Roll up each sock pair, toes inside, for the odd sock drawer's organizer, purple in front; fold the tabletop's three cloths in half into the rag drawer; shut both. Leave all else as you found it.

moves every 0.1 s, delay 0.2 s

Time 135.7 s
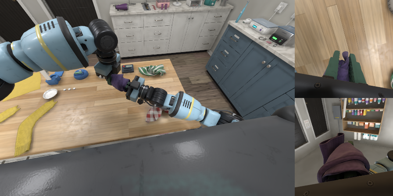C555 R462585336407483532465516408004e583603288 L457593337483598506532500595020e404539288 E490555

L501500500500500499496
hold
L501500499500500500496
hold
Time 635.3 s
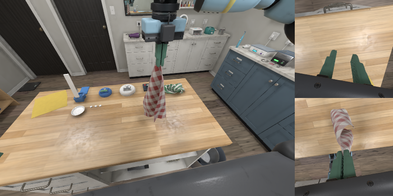C545 R511543333500600500598500518002e580503303 L360604279491599515402489517031e386485233 E490545

R501499500500518500500
R500499500500518500500
R500499500500519500500
R500499500500519500500
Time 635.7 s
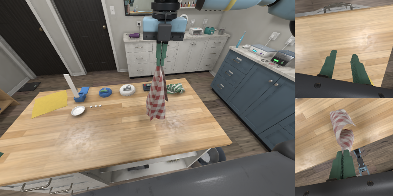C545 R511543333500600500600500490002e580502302 L360604279491599515402489517031e386485233 E490545

R501499500500518500500e499492495
R501499500500519500500
R501499500500519500500
R501499500500518500500
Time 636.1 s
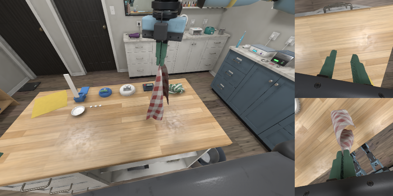C545 R512542333500600500594500466002e580499301 L360604279491599515402489517031e386485233 E490545

R500499500500518500500
R500499500500519500500
R500499500500518500500
R501499501500516500500
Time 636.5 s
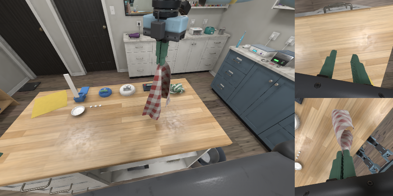C545 R512542333500600500578500438002e580497299 L360604279491599515402489517031e386485233 E490545

R501499500500512500500
R500500500500508500500
hold
R500500500500501500500
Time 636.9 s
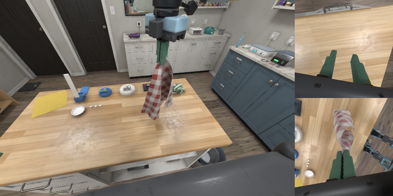C545 R512542333500600500565500424002e580496298 L360604279491599515402489517031e386485233 E490545

hold
hold
hold
hold
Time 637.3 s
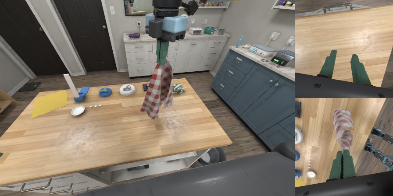C545 R512542333500600500564500424002e580496298 L360604279491599515402489517031e386485233 E490545

hold
hold
hold
hold
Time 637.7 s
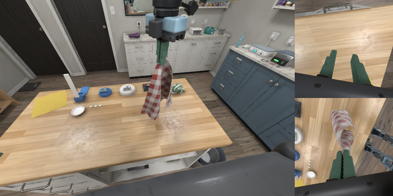C545 R512542333500600500564500424002e580496298 L360604279491599515402489517031e386485233 E490545

hold
hold
hold
hold
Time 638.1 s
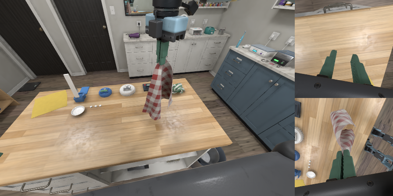C545 R512542333500600500564500424002e580496298 L360604279491599515402489517031e386485233 E490545

hold
hold
hold
hold
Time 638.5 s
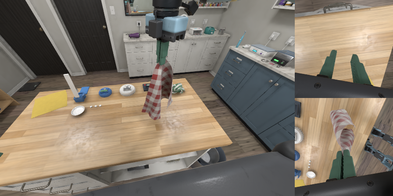C545 R512542333500600500564500424002e580496298 L360604279491599515402489517031e386485233 E490545

hold
hold
hold
hold
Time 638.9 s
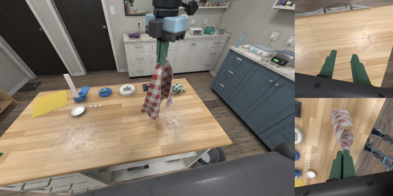C545 R512542333500600500564500424002e580496298 L360604279491599515402489517031e386485233 E490545

hold
hold
hold
hold
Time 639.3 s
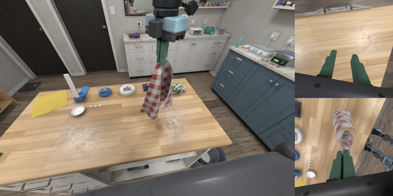C545 R512542333500600500564500424002e580496298 L360604279491599515402489517031e386485233 E490545

hold
hold
hold
hold
hold
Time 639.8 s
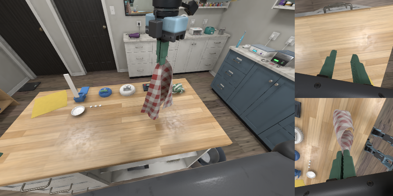C545 R512542333500600500564500424002e580496298 L360604279491599515402489517031e386485233 E490545

hold
hold
hold
hold
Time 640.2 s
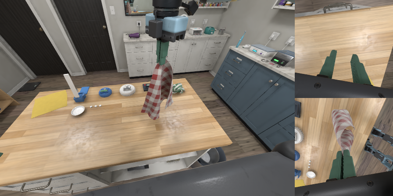C545 R512542333500600500564500424002e580496298 L360604279491599515402489517031e386485233 E490545

hold
hold
hold
hold
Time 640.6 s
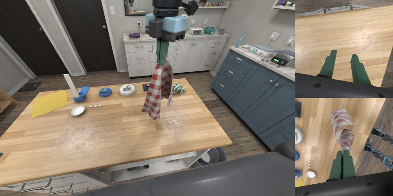C545 R512542333500600500564500424002e580496298 L360604279491599515402489517031e386485233 E490545

hold
hold
hold
hold
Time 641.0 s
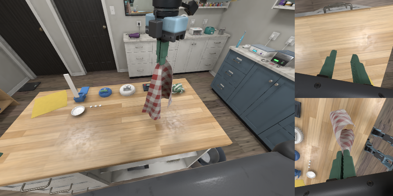C545 R512542333500600500564500424002e580496298 L360604279491599515402489517031e386485233 E490545

L500500500501500500500
L500499501502499500500
L499499502503499499500
L498498502504499498500
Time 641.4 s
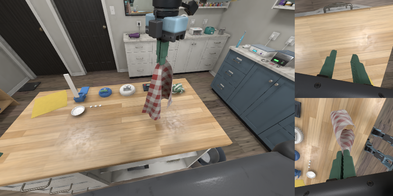C545 R512542333500600500565500424002e580496298 L360604279491598516402489516031e386485233 E490545

L497497503506499498500e493502488
L496497504508498498500
L496497505509498497500e490505482
L496497506511498496500e489507479
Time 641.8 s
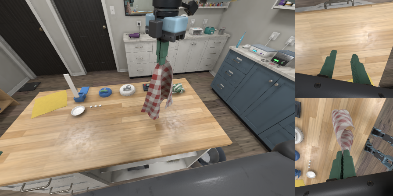C545 R512542333500600500564500424002e580496298 L360603280493597521402490514031e384486229 E490545

L494495507512497497500
L494495507513497497500
L494496507514496497500
L494497509514496497500e485516473
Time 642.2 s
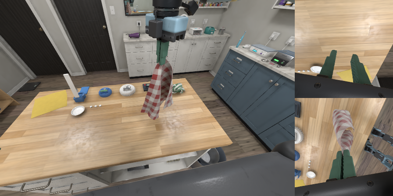C545 R512542333500600500565500424002e580496298 L358602282497593536401493509031e379488220 E490545

L494497510514496497500e485519475
L494499511515495498500e484523473
L495501511515494498500
L497503512514495497500
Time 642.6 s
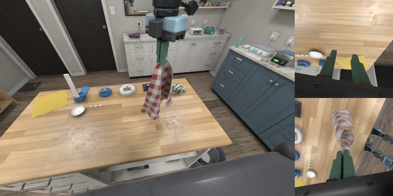C545 R512542333500600500564500424002e580496298 L355600287498582557400497501031e371498205 E490545

L499504514513495497500
L502507515511495498500e486537483
L507509517510495498500e486542486
L512511521509496497500e486546491
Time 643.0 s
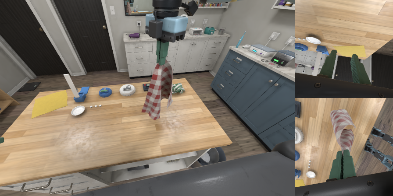C545 R512542333500600500565500424002e580496298 L354602293496569572400501493031e364513196 E490545

L517512523507498497500e488546498
L524514525505500497500e490546505
L532514529503502497500e492546513
L539512531501504497500e493542519
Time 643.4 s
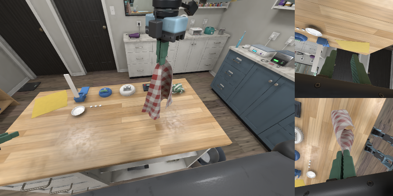C545 R512542334500600500564500424002e580496299 L360607302495560580401507489031e359533195 E490545

L546510531499507498500
L552504533499510499500
L560507530497514499500e500533535
L564501528496518500500e502523540
